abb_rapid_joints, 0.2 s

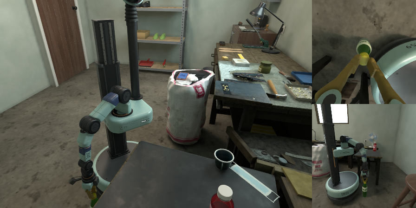R joints 66 102 68 -1 10 61, 169 -251 236, 0 -1 -100, -81 59 -1, 18. Torso joints 364. Camera 918 -297 1167, -75 45 -49, 51 86 0
MoveAbsJ [66.3,101.5,68.3,-1.0,10.0,60.8], vmax, fine, tool0;
g_MoveTo 18.0;
Set_torso [364.3];

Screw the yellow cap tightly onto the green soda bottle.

MoveAbsJ [66.3,100.8,69.7,-1.1,9.0,59.8], vmax, fine, tool0;
g_MoveTo 18.3;
Set_torso [363.1];
